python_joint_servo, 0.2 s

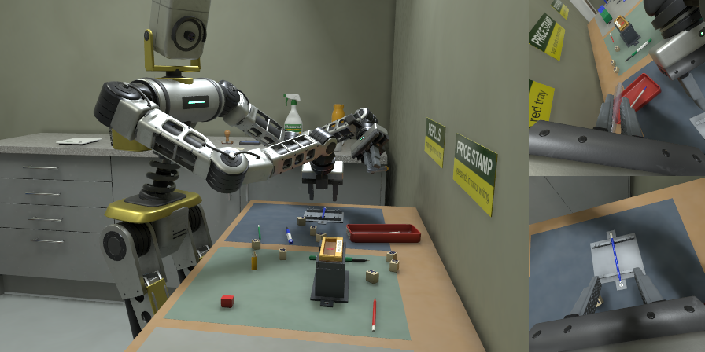R joints 59 -10 -67 67 -107 75 -42, 395 214 930, -17 54 -82, 95 31 0, 55. L joints 35 44 -15 89 -86 76 -106, 533 232 1026, 36 -76 -54, -69 17 -70, 13. Torso joints 448. Base. Camera 885 -1071 1262, -46 87 -20, 88 47 0
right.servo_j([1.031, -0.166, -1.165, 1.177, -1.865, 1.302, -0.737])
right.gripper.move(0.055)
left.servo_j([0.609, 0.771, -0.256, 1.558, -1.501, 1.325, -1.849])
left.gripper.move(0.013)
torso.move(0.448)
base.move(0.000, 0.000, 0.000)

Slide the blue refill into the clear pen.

right.servo_j([1.026, -0.178, -1.171, 1.158, -1.870, 1.291, -0.745])
right.gripper.move(0.020)
left.gripper.move(0.000)
